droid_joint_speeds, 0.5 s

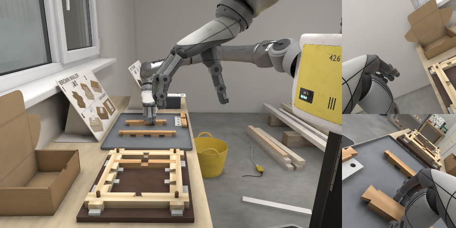R joints 53 78 -66 68 134 -74 -93, 575 -549 28, 0 0 -100, 12 99 0, 36, tips 14 25 134, 26 77 135, 7 77 135, -11 44 71. L joints 94 72 -66 106 -101 80 -123, 603 201 331, 0 0 -100, -100 0 0, 104, tips 9 10 133, 25 -112 135, 6 -113 135, -11 -113 131. Torso joints 613. Base. Camera 743 645 448, -21 -93 -31, -98 22 1

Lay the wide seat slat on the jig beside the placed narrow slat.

[0.00, 0.00, -0.01, 0.00, 0.01, 0.00, 0.00, 0.73, 0.002, 0.011, 0.000, 0.000, -0.010, 0.000, 0.001, -0.010, 0.000, 0.000, 0.000, 0.000, 0.00, 0.00, 0.00, 0.00, 0.00, 0.00, 0.00, 0.00, 0.000, 0.000, 0.000, 0.000, 0.000, 0.000, 0.000, 0.000, 0.000, 0.000, 0.000, 0.000, -0.001, 0.000, 0.000, 0.000]
